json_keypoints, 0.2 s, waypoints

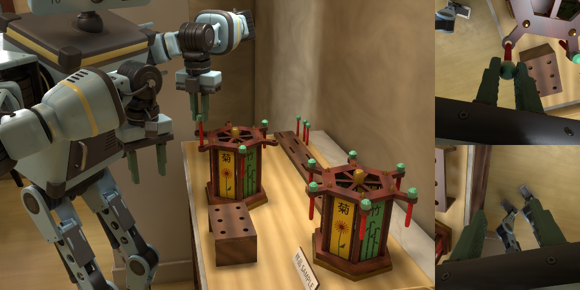R 411 -218 266, 0 0 -100, -48 -88 0, 52. L 385 49 306, -1 0 -100, 100 5 -1, 18. Base. Camera 936 -855 683, -44 80 -40, 88 47 -3
{"right": {"points": [410.8, -217.6, 385.5, 427.7, -186.6, 265.3, 393.4, -249.7, 265.7]}, "left": {"points": [386.2, 48.8, 425.6, 404.4, 49.5, 305.4, 366.6, 47.8, 305.7]}, "base": [0.0, 0.0, 0.000]}

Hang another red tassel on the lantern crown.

{"right": {"points": [410.9, -217.5, 385.6, 427.7, -186.5, 265.4, 393.4, -249.6, 265.8]}, "left": {"points": [387.0, 49.4, 419.6, 402.8, 49.9, 299.5, 369.9, 48.4, 299.6]}}
